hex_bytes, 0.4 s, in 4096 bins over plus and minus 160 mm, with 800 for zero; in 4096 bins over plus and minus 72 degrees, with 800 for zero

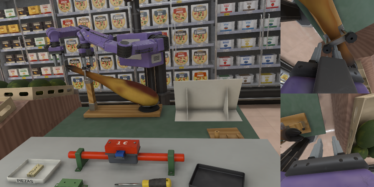R -605 210 1588, 0 100 -1, -98 0 18, 33. L -386 236 1551, 0 100 0, -80 0 -60, 38. Base. Camera 1383, -3 29 96, 100 9 0

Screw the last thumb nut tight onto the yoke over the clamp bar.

800800800800800800A5E8067FA8067FB80B2B0993800800800
